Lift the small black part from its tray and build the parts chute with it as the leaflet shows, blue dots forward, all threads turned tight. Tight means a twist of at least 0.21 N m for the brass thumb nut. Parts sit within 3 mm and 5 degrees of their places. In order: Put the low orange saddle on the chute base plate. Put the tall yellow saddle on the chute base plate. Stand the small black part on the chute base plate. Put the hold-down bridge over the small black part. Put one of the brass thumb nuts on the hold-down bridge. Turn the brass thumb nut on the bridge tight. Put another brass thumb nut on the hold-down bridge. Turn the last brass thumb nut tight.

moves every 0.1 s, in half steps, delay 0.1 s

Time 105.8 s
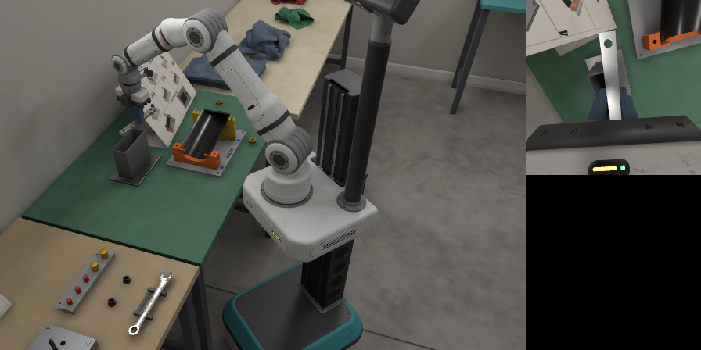C542 R394736591500600499582500443019e463633550

R591502556500560500500
R589506557499560498500
R589508557501560497500
R592510558502558499500
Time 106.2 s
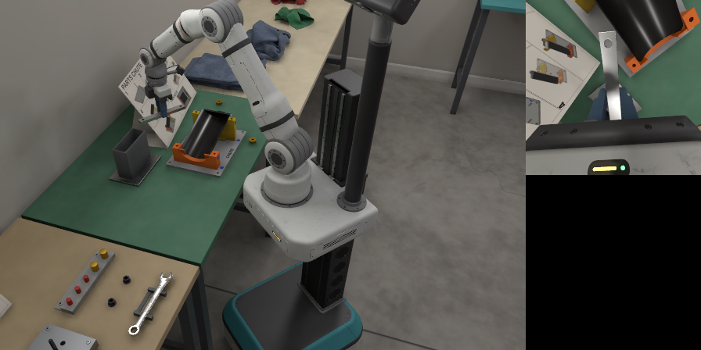C542 R413737603500600499549499413019e472629554

R590512559502560499500
R590514559500562500500
R585518559500564500500
R585518559500564500500
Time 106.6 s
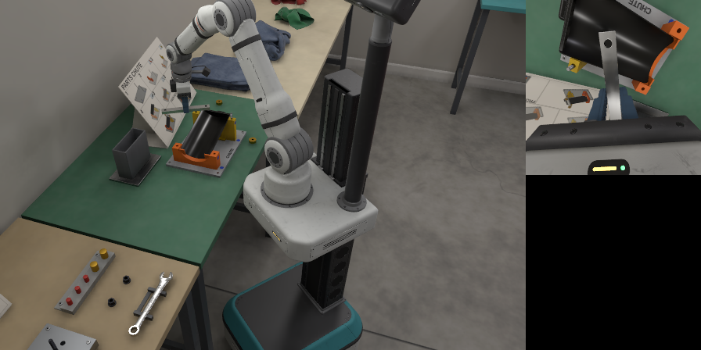C542 R432741615499600499506499400019e481627559

R583520558501558497500
R579520556501548497500
R559520543500530500500
R540516529500514500500
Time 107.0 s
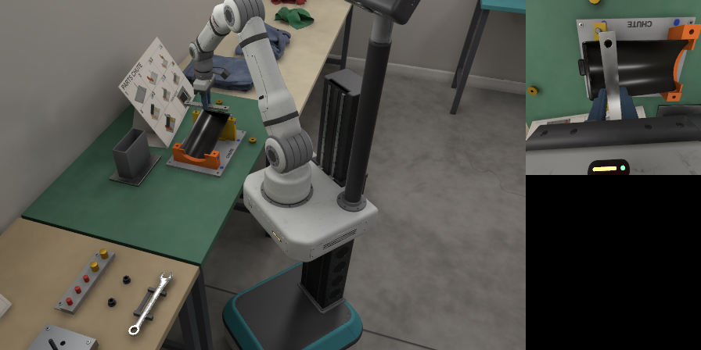C542 R448745626499600499471499404019e486628566

R518510513
hold
hold
hold
